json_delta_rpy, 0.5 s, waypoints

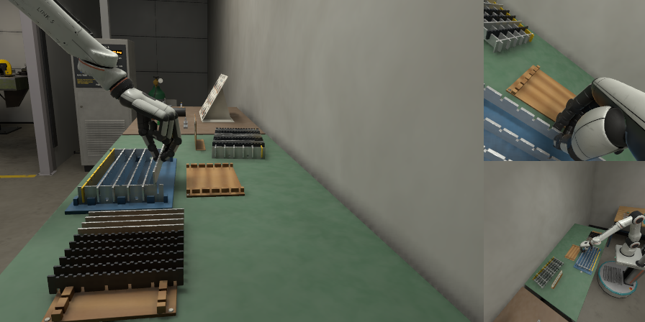R 603 149 86, 5 -1 -100, 98 -22 5, 0, tips 22 57 177, 34 76 178, 9 77 177, -14 61 80, -31 59 72. Base. Camera 482 -863 344, 33 91 -26, 94 -34 2

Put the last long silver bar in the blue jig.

{"arm": {"position": {"x": 5.7, "y": -2.0, "z": -4.0}, "rotation": {"roll": 0.1, "pitch": 0.1, "yaw": 0.0}, "thumb": {"thumb_x": 1.8, "thumb_y": 17.6, "thumb_z": -5.9}, "index": {"index_x": -2.6, "index_y": -8.5, "index_z": -2.8}, "middle": {"middle_x": -1.3, "middle_y": -7.2, "middle_z": -3.0}, "ring": {"ring_x": -0.6, "ring_y": -0.1, "ring_z": 0.3}, "little": {"little_x": 0.5, "little_y": 0.0, "little_z": 0.0}}, "base": {"forward": 0.0, "left": -0.1, "turn_left": 0.0}}
